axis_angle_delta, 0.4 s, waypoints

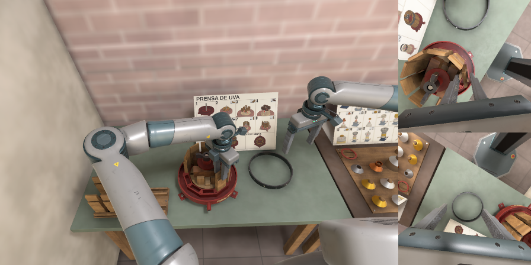R 546 -210 248, 0 0 -100, -24 97 0, 108. L 515 106 184, 0 0 -100, -88 -48 0, 32. Base. Camera 30 228 925, 70 -7 -71, -15 -99 -5

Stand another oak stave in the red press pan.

right position: 0.0 0.0 0.0
left position: 0.4 3.0 5.0; rotation: 0.64 0.77 0.10 0.1; gripper: 3.1
base: 0.0 0.0 0.0
